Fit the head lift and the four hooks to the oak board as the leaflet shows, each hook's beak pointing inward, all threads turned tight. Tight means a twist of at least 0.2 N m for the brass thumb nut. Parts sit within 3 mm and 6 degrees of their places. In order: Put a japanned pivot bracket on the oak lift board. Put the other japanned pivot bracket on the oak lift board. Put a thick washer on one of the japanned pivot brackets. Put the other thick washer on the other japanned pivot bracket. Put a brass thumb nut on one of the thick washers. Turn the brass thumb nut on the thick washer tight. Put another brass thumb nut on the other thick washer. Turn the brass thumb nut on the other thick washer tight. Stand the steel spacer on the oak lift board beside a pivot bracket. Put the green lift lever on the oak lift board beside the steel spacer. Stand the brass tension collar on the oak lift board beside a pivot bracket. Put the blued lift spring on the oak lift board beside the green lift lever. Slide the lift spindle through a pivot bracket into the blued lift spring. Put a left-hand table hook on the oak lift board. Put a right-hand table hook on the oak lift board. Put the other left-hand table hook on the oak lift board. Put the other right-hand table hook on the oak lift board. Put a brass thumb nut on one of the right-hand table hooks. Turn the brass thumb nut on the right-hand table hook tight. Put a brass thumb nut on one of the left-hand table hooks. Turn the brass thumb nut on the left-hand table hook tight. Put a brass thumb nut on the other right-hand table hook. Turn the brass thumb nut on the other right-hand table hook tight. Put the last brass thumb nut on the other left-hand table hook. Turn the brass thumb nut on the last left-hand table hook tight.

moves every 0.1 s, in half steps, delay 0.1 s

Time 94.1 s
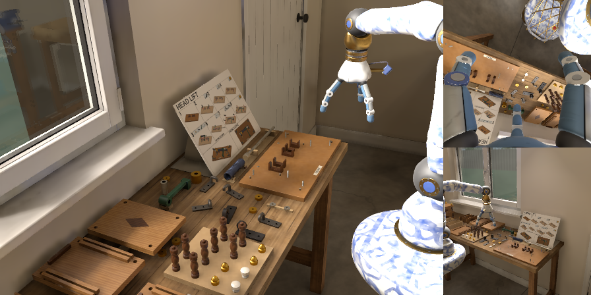C528 R591645564500600500444500417142t500418647i571541647m429541647e624573490

hold
R500494500
R500482500e500484500
R500474500e500470500
R500476500e500470500
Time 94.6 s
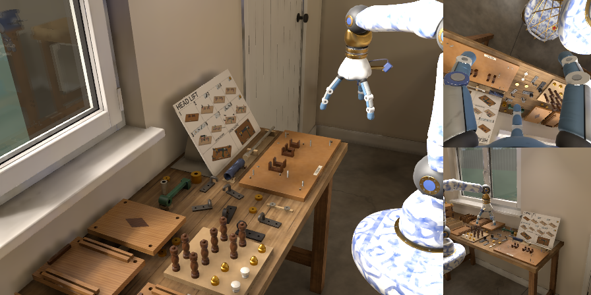C528 R591642564500600500444500417142t500418647i571541647m429541647e624571490

hold
hold
hold
hold
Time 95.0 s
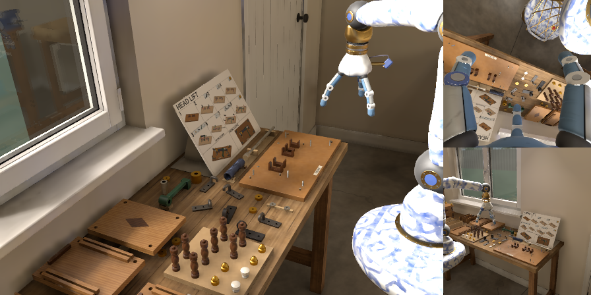C528 R591640563500600500444500417142t500418647i571541647m429541647e624568490

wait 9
R489508498500504500500t500502500i498499500m502499500
R473518494500510500500t500508500i493496500m507496500
R447532489501520501500t500512500i490494500m510494500
R426546485500528503500t500511500i491495500m509495500
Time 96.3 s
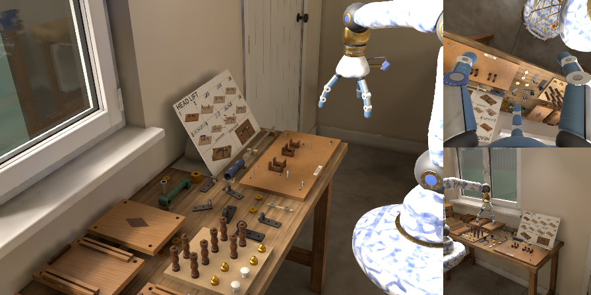C528 R588642563500600500441500419140t500422647i568539647m432539647e623568490

R410558481500534503500t500508500i491495500m509495500
R399564479502536504500t500506500i491495500m509495500
R396566476500538506500t500505500i491495500m509495500
R396566476500540506500t500505500i491495500m509495500
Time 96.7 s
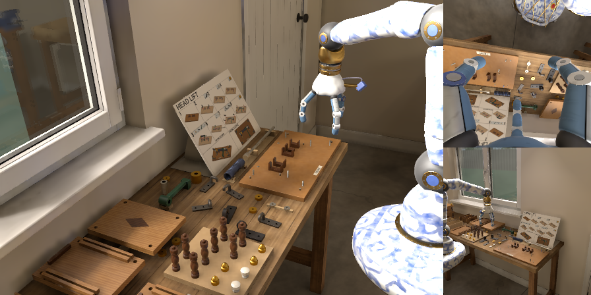C528 R569654559499600500423499436113t500435647i555532647m445532647e615569495

R396566479500540506500t500507500i491495500m509495500
R396566476500538506500t500508500i491494500m509495500
R396566476500538506500t500508500i490494500m510494500
R395566478500538506500t500508500i490494500m510494500
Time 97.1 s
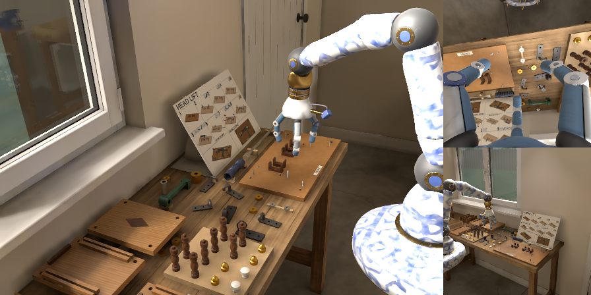C528 R546669554497600501407497462091t500443647i544526647m456526647e601572501

R395568478499540507500t500508500i489494500m510494500
R395566478499540507500t500508500i489494500m511494500
R397566478500538506500t500511499i489494499m511494499
R397566478499538507500t500512499i490494499m511494499
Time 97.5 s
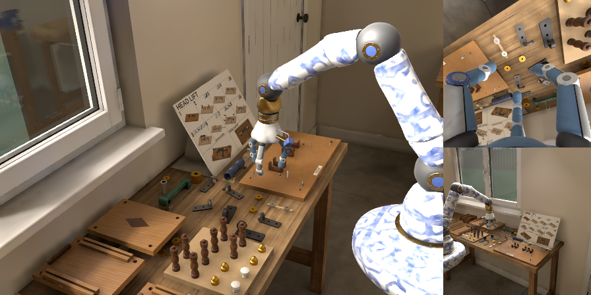C528 R523684549494600502401495491065t500453647i532518647m468519647e584581505

R399564479499538507500t500512500i495497500m505497500
R403560480497536506500t500512500i496498500m504497500
R422552484499530504500i499500500m500499500
R444540489500520506500t500507498i488493496m512493496
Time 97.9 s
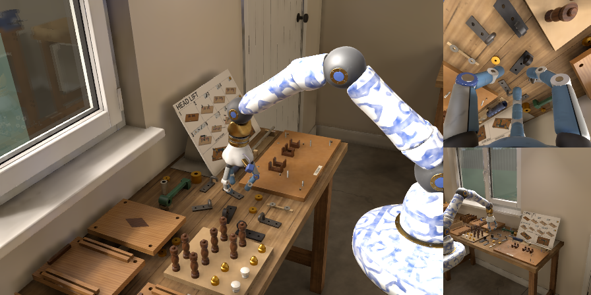C528 R501698543492600502402492520041t500468647i523514647m477514647e566594505

R467524494500512506500t500501500i499499500m501500500
R484512499t500504499i495497498m505497498
R496506502t500513495i487492493m513492493
R499504501t500499501i503501501m498501501
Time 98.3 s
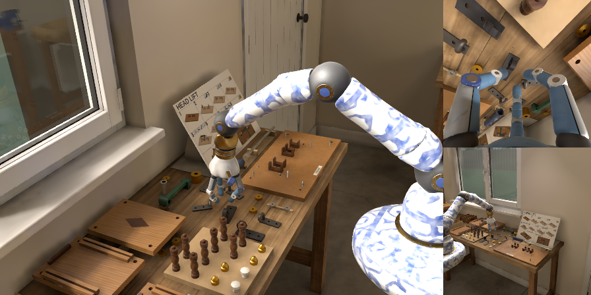C528 R493705542491600503405490530029t500474646i518511645m482511645e560601505

R501506501t500497502i508504503m493505503
R501506501m490506504
R500506500
R500506500
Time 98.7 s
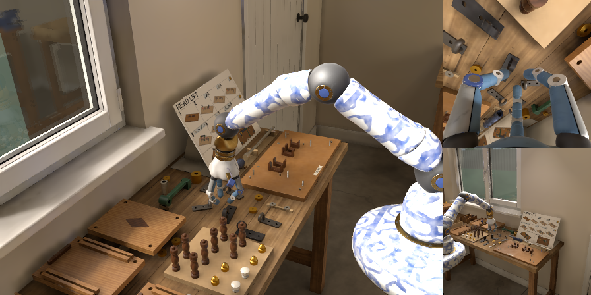C528 R493706542490599503405490530031t500476646i520511646m480511646e560602505

R500506500
R500506500
R500506500
R500506500
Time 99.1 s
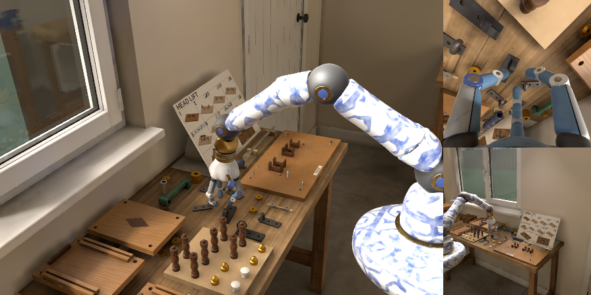C528 R493708542490599503405490530033t500475646i522512646m479512646e559602505

hold
hold
R500500500
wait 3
R501504501
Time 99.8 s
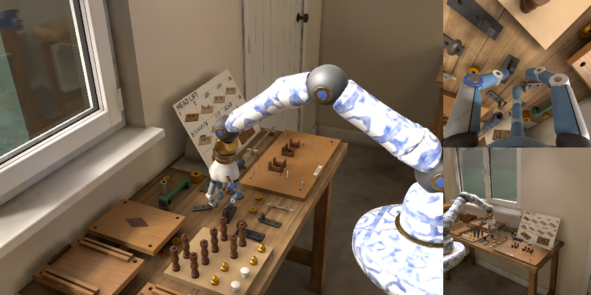C528 R493709542490599503405490530033t500475646i522512646m479512646e559603505

R503510503
R503520503500502500500
R504530501
R504536501
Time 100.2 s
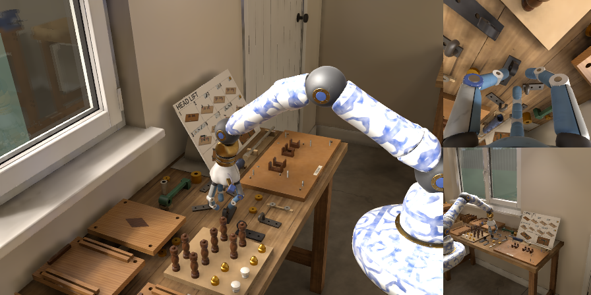C528 R493711542490599503405490531033t500475646i522512646m479512646e558604506

R501536501e486520500
R500528500
R500518500
R501506501
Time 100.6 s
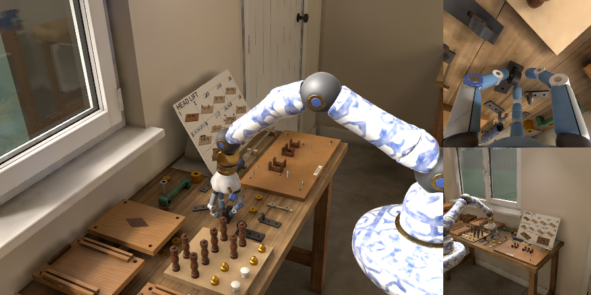C528 R494718542490599503405490531033t500475646i522512646m479512646e556608506

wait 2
R500500500t500502500i498499500m502499500
Rt500504500i496498500m503498500
Rt500504500m504498500
Rt500504500i496498500m504498500
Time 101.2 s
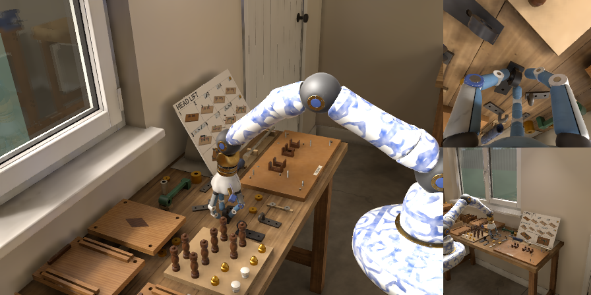C528 R494719543490599503406490531030t500477646i520511646m480511646e556608507

Rt500504500i496498500m504498500
Rt500504500i496498500m504498500
Rt500504500i496498500m504498500
Rt500504500i496498500m504498500
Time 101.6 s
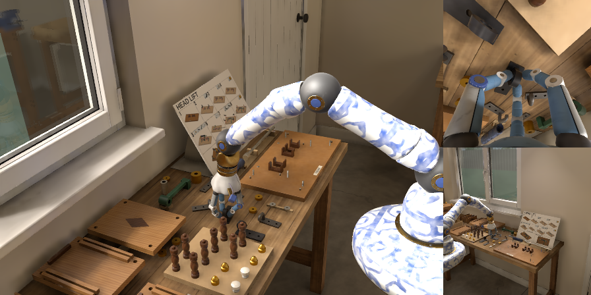C528 R494719543490599503406490531019t500482646i515509646m485509646e556608507

Rt500499500i496498500m504498500
Rt500499500i496497500m504497500
Ri495497500m504497500
Ri500499500m504497500
